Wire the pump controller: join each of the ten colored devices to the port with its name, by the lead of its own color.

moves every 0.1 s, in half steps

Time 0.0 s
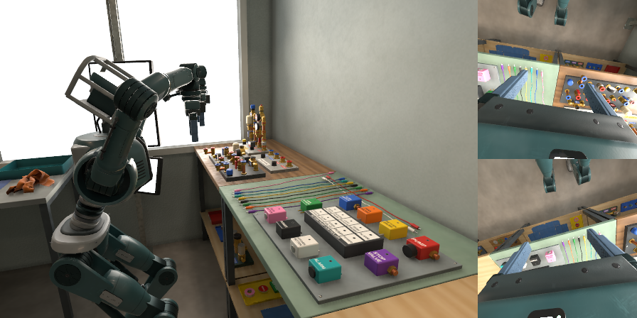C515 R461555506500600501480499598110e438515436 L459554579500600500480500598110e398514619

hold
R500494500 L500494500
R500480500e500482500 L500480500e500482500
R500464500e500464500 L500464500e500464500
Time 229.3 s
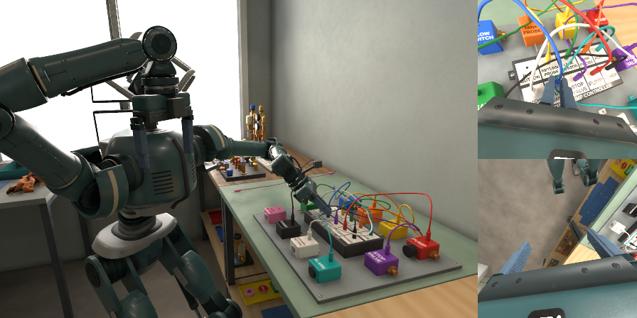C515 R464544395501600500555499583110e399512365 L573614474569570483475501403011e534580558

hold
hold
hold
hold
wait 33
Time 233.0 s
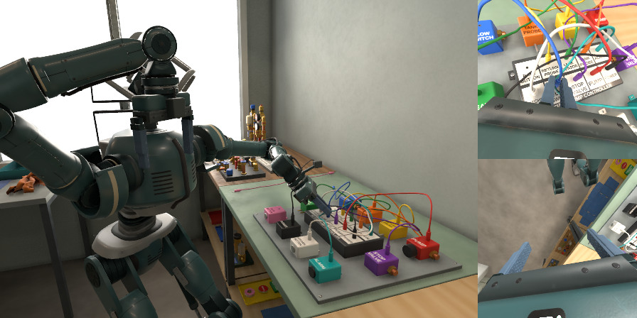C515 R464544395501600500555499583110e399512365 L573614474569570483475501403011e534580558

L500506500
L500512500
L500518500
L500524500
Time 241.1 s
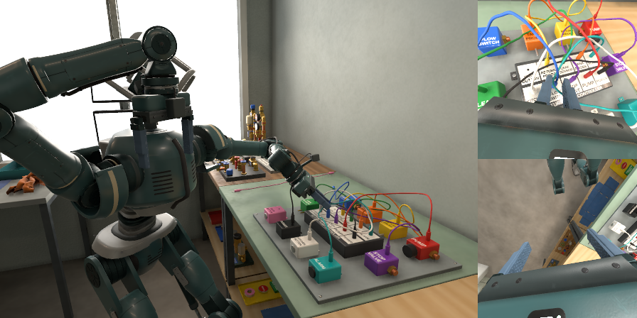C515 R464544395500600500555499583110e399512365 L572605473572568483480497402020e535579557

L510394494466466503500
L506380504446446506500
L509386526432434505500e508472494
L520402555426430503500e491476522
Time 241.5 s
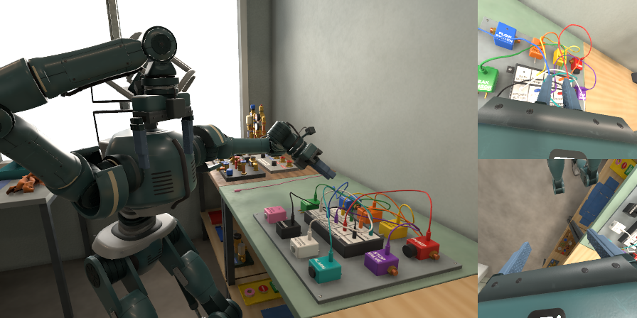C515 R464544395500600500555499583110e400512365 L574583475576564485514461409020e538575553

L531432579426428503500e474484547
L538466596424426505500e455484570
L542490600424424505500
L540504600426422505500
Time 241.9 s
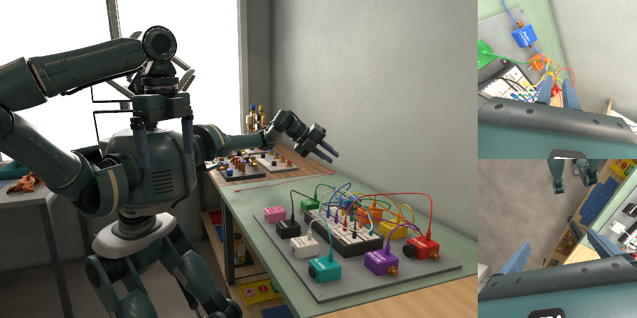C515 R464544395501600500555499583110e399511365 L582574495580559493554423464020e530571567

L540510598428422507500
L542510596428420509500
L544510592430418509500
L544512592431416511500
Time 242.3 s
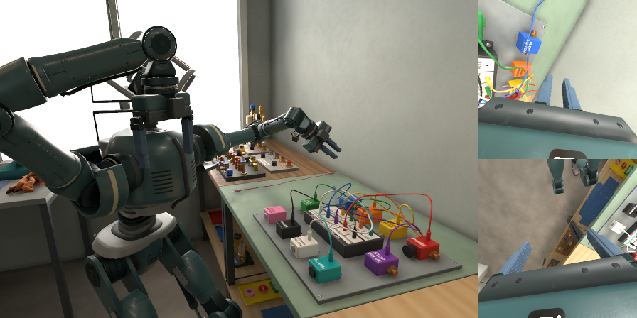C515 R464544395501600500555499583110e399511365 L592576519575565509552432552020e520565576

L544516592435414511500
L546520592439412513500
L544528592443410514500
L542534592449408514500
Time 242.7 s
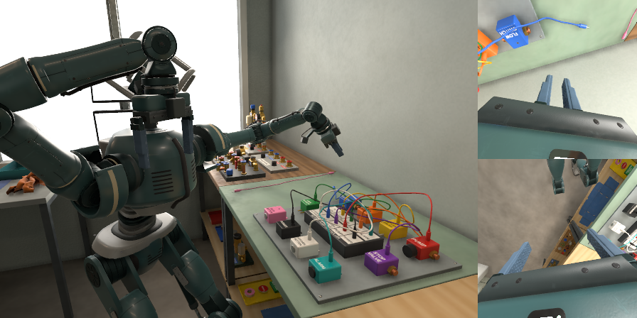C515 R464544395501600500555499583110e399511365 L602581540557579522504471596020e521566576

L540540594455406514500
L540546594461406514500e535520465
L538552596467408513500e538518460
L534554594476414509500
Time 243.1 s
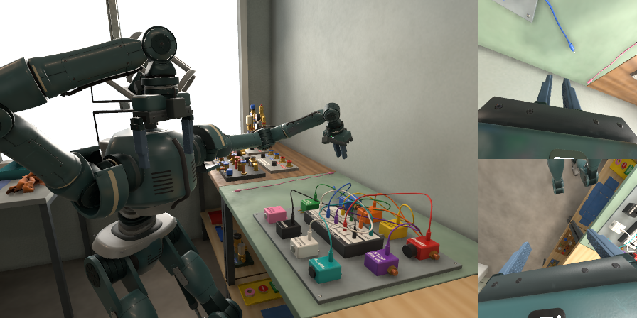C515 R464544395501600500555499583110e399512365 L611592561530591528440495580020e528570569

L530560587482424507500
L527560571490442504500
L520556551496462500500
L511546530500484498500
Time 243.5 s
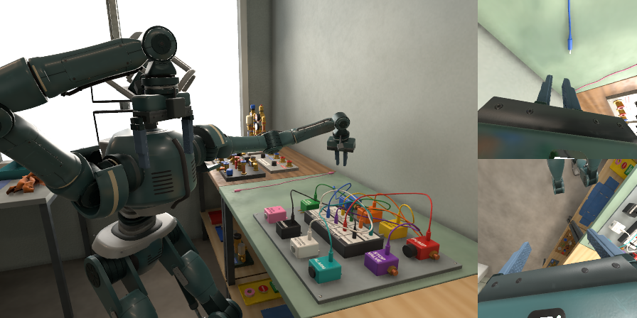C515 R465544395501600500555499583110e399512365 L615605575516594529414499551020e534573560

L503532514
L500516504
L502506500
hold
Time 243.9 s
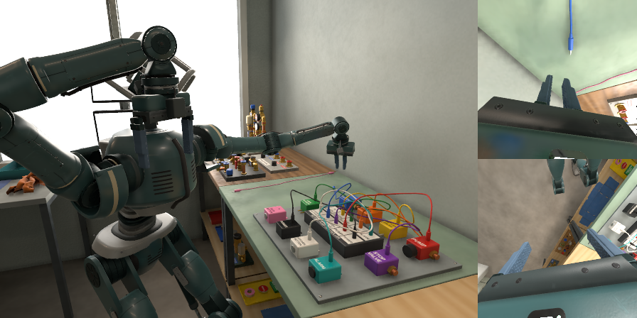C515 R464544395501600500555499583110e399512365 L616608576517594530414499551020e534574561

L500500500
hold
hold
L490512494508490498503
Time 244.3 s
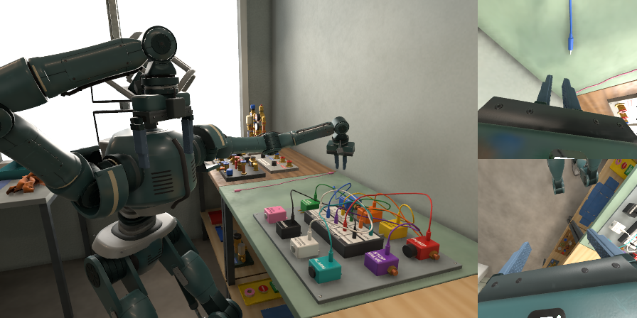C515 R464544395500600500555499583110e399512365 L616608576517594530414499551021e534574561

L481528487518478497500
L475538483530464493500
L471542481538456490500
L471550481543454488500
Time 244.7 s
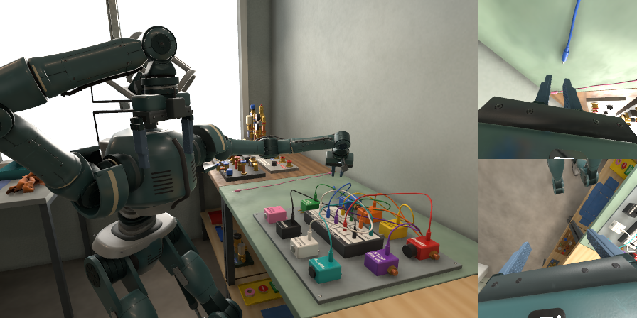C515 R464544395500600500555499583110e399512365 L611615573512584552404496529023e532579562

L477552485541458486500
L484548489526472489500
L492542494514486495500
L496532498
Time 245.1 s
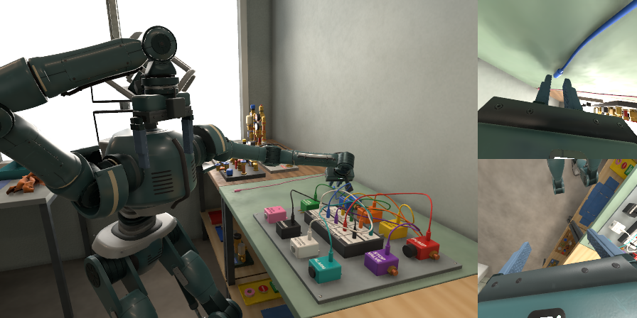C515 R464544395501600500555499583110e399512365 L607627570504570571400500506023e534586556

L500522500
L500512500
L500506500
L500502500
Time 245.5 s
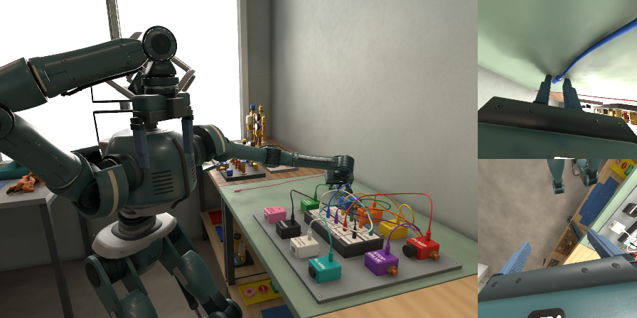C515 R464544395501600500555499583110e399512365 L607629570505570571400500506023e534588555

hold
hold
L500500500500500498477
hold
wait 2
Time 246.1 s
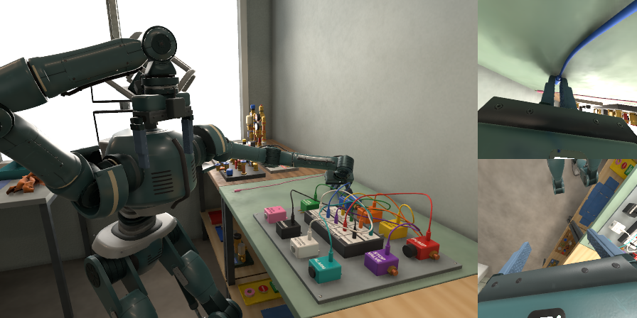C515 R464544395501600500555499583110e399512365 L607629570505570571400501506011e534588556

hold
hold
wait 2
L500484492
L501466482498500500500
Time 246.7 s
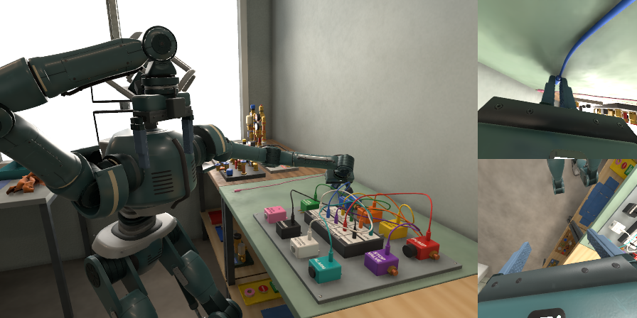C515 R465544395500600500555499583110e399512365 L607627569505570571400501506010e534587556

L501440468486498497500e506472504
L502420456470498493500e504468510
L502402446449496486500e499462518
L503394434429492483500e499464514
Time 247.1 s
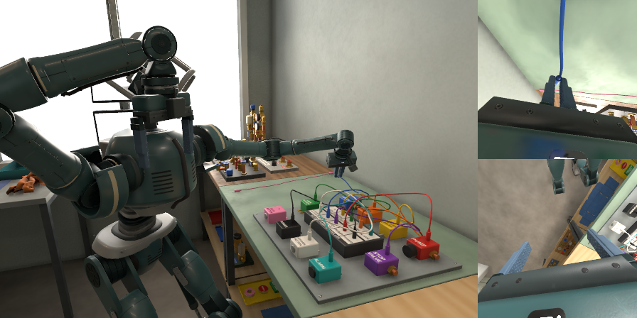C515 R464544395500600500555499583110e399512365 L607608558510587548401511502010e534581558

L503398420415490482500
L504410404407490486500e502478502
L505430388404488490500e500482506
L505452376404488494500e494500510
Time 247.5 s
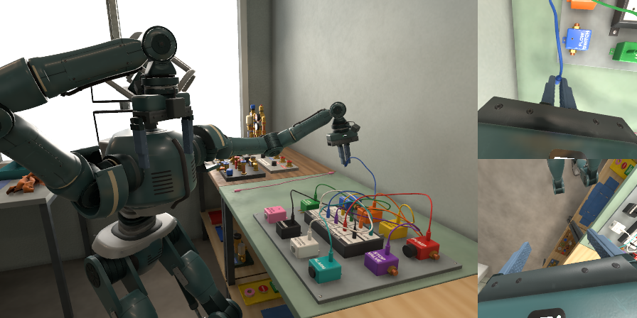C515 R464544395500600500555499583110e399512365 L608590536519596481403516483010e535575559

L505496376408490500500e483532513
L505540390418492503500
L503570430440494503500
L499582472464496504500e472562509
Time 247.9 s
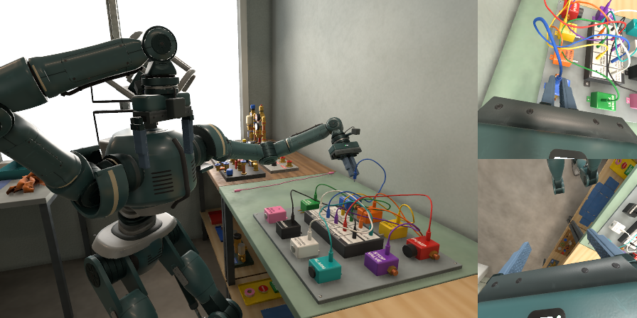C515 R465544395500600500555499583110e399512365 L609599516520574436404503474010e530585562

L498568494484498503500
L500550500
L500528502
L500514502
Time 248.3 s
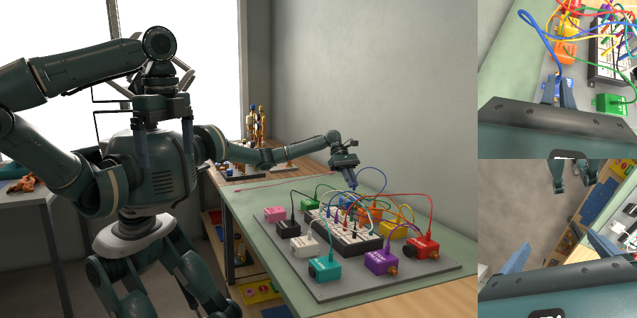C515 R464544395501600500555499583110e399512365 L609608516519571432404501473010e527592563

hold
L500502500500500500500
hold
hold
L502510498
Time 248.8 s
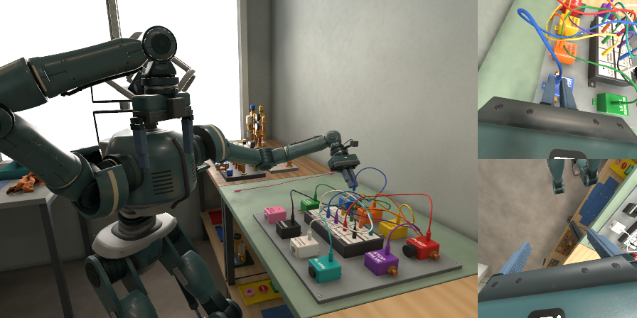C515 R464544395501600500555499583110e399512365 L609609516519571432404501473010e527592563

L504518498500500498500
L504520500
L502518500
L500520500
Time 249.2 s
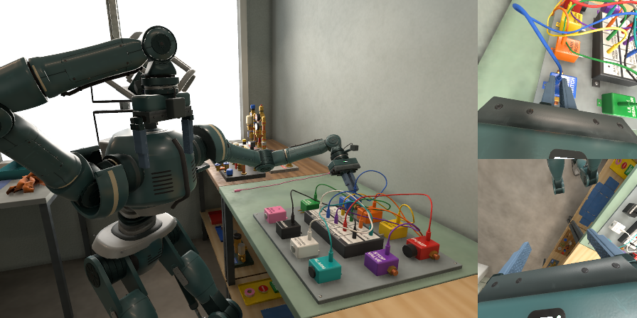C515 R464544395501600500555499583110e399512365 L609613516520571432404502473010e527593562

L500520500
L500524500
L500528500
L500532500
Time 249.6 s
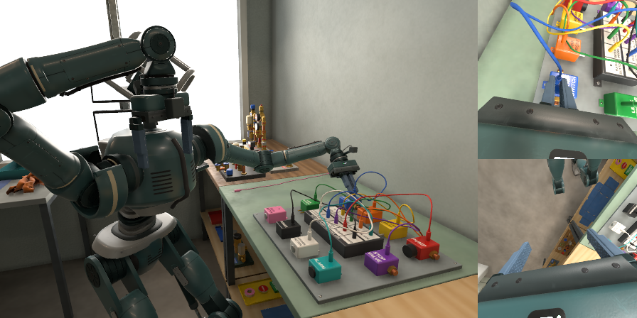C515 R464544395501600500555499583110e399512365 L609614516521570431404502473010e526595562

L500538500
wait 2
L500528500
hold
L500526500
L500514500504500502500
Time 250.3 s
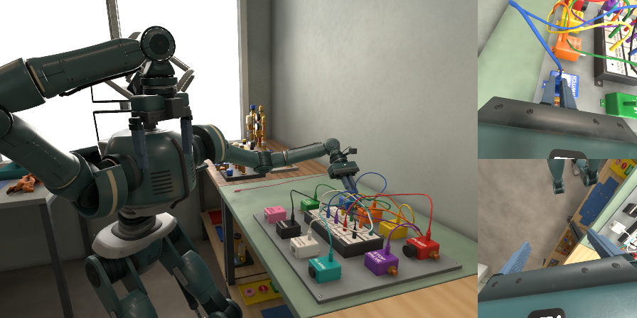C515 R464544395501600500555499583110e399512365 L609615516521569431404503473010e526595562

L500502500500500500500
L500498500
hold
hold
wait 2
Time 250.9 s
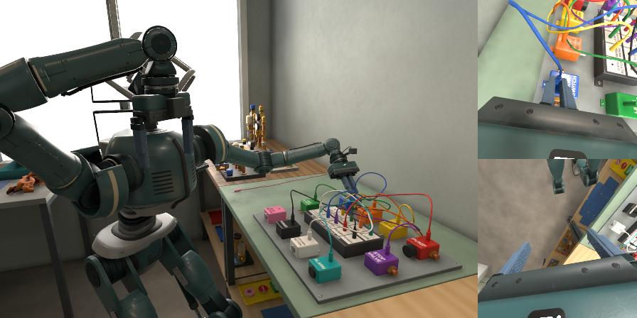C515 R465544395500600500555499583110e399512365 L609615516521569431404502473010e525595562

hold
L500496500
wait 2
L500496500498500498510
L500496500498500498509
hold
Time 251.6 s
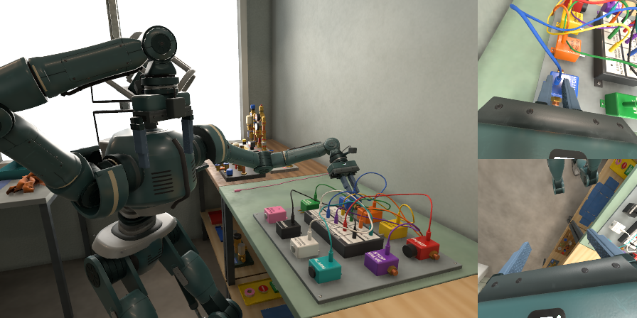C515 R464544395501600500555499583110e399512365 L609615516521569430404503473019e525595563

hold
L498496506
L493482518
L493456528502500498500
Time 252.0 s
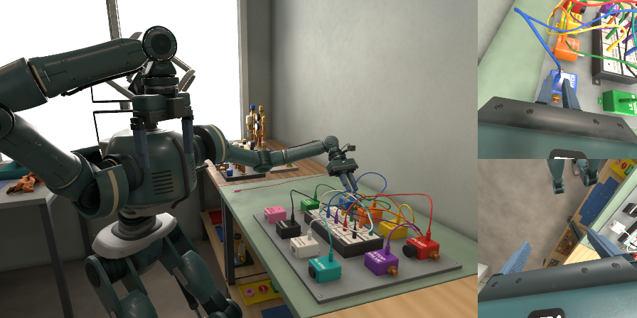C515 R464544395500600500555499583110e399512365 L608612518521569431404503473019e525595564

L493426534506502494500
L495398534515508485500
L499378532525516473500
L506388552534520465500
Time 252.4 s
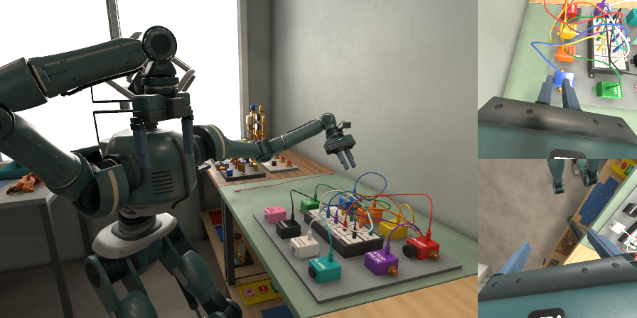C515 R464544395500600500555499583110e399512365 L608592525526573437403517480019e526584567

L514414589542524460500
L521452619548528460500
L524492635552530460500
L524520641558534462500
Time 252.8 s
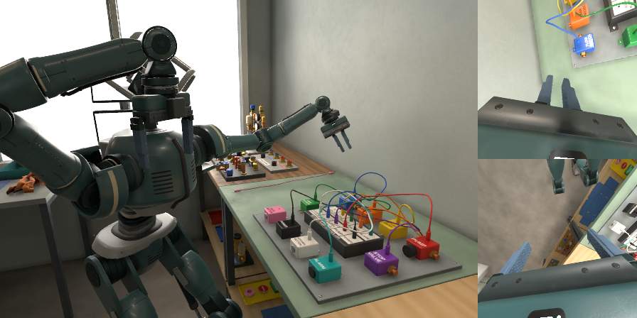C515 R464544395500600500555499583110e399512365 L612581553540583462415549517019e526573571

L524532645564536465500
L522538639565536469500e458458538
L520546639569538473500e454432540
L518552635567538479500e463440528
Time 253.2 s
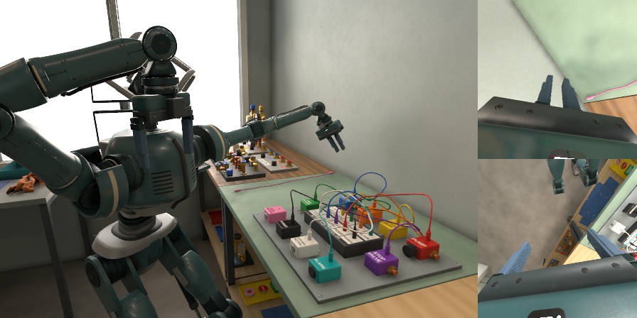C515 R464544395501600500555499583110e399512365 L616588580550586488434547559019e517563579

L516560635567534485500e484464511
L514568631562530491500
L513574627560528495500
L511574613548524498500
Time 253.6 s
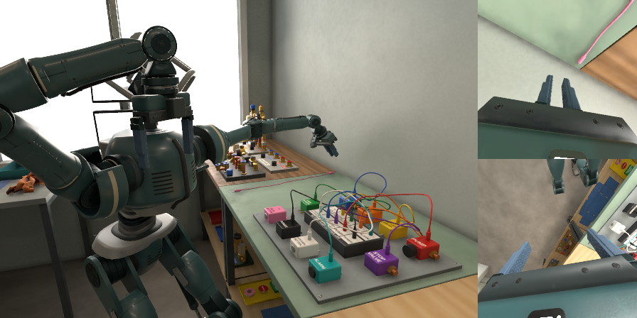C515 R464544395501600500555499583110e399512365 L619603612557580518457511590019e516561580

L508572588534516499500
L506566554520508501500
L501550526
L500536508
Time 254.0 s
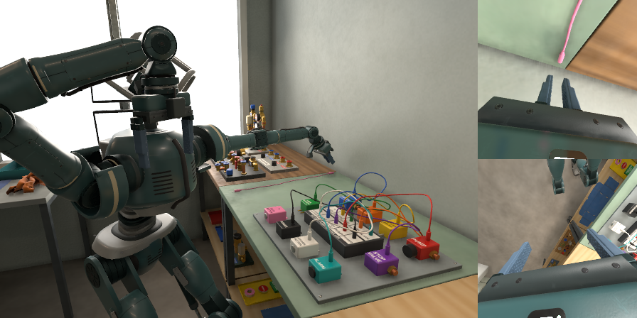C515 R464544395501600500555499583110e399512365 L620615623558578524462499593019e521572575

L500520502
L500508500
hold
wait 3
L500502498
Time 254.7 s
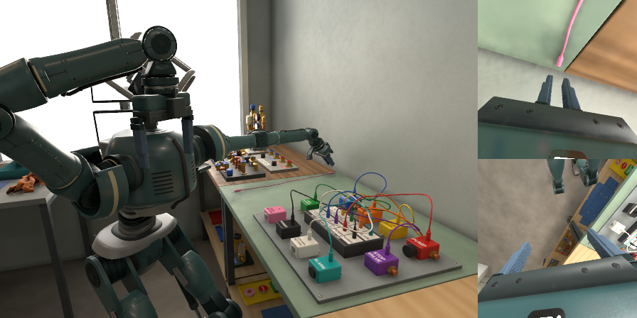C515 R464544395500600500555499583110e399512365 L620617624558578524462499593019e522573574

L500504498
hold
hold
L502508502504500494500
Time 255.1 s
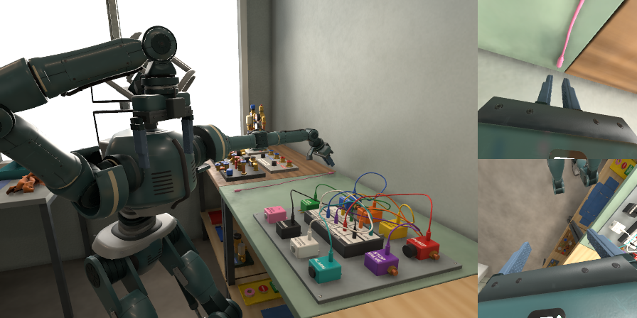C515 R464544395500600500555499583110e399512365 L620618623558578524462499593019e522573575

L504518502507500488500
L502524500505500486500
L500530498505500488500
L500538498504500494500
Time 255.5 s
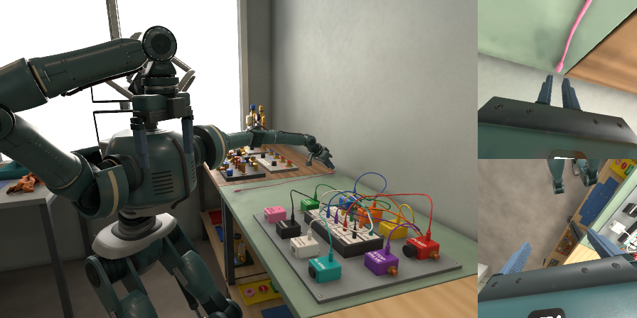C515 R464544395500600500555499583110e400512365 L621622623564572527463499593019e517569579

L500536500502500496500e502514498
L500526500e504514498
L500512500500500500500e502510496
L498508500
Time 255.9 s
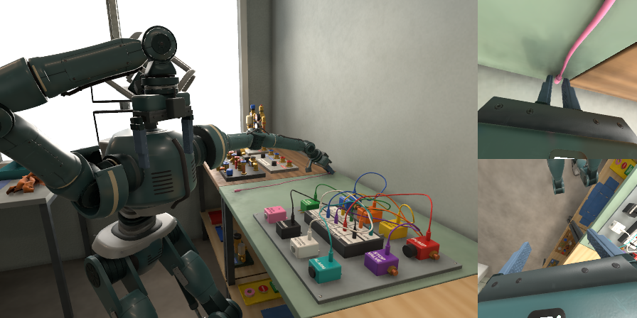C515 R464544395501600500555499583110e399512365 L621629623566570527462499593019e518572578

hold
hold
L500500500500500500481
hold
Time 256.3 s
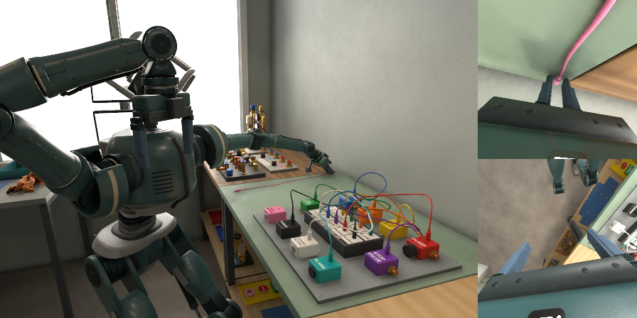C515 R464544395500600500555499583110e399511365 L620629623566570528462499593019e518572578

hold
hold
hold
hold
L498486490
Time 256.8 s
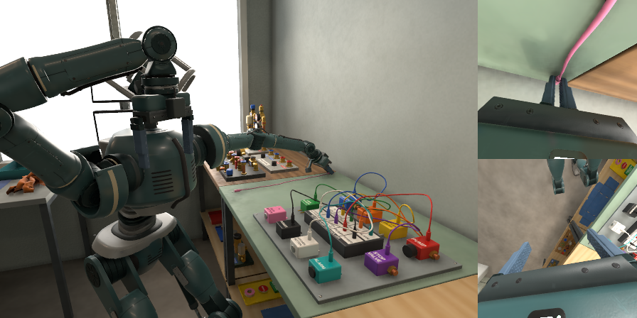C515 R464544395500600500555499583110e399511365 L620629622566570527462499593010e518572578

L495470474
L488452449494500502500
L481438429484498505500e490382494
L474422413474494509500e478388491
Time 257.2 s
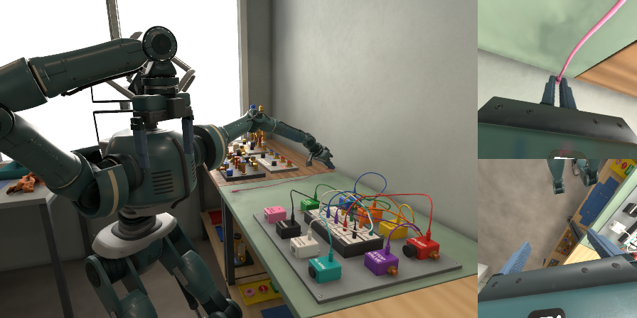C515 R465544395500600500555500583110e399512365 L617617610564573523461505592010e516552578

L470412401465492513500
L470408397461492514500
L473408393457490518500
L471414387453488522500
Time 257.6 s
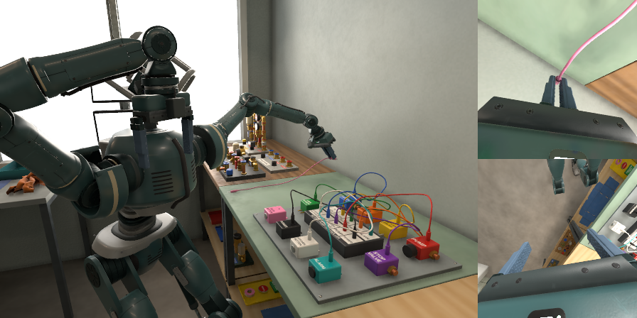C515 R464544395500600500555500583110e399512365 L611600590555583508453523585010e510534576

L467424378453486524500e489462486
L465440370453486526500e497466482
L464454362453486530500e505486488
L464468360453484534500e510508498
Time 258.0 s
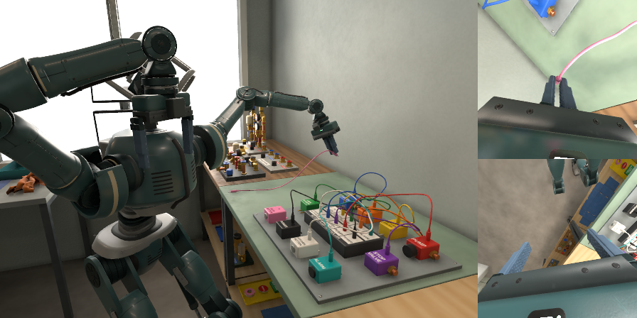C515 R464544395500600500555499583110e400512365 L602587559535591480435540565010e508527573

L462480358454482536500e518524505
L460482358458484538500e524532503
L460482358460484540500e530536499
L462482360464484541500e534536493
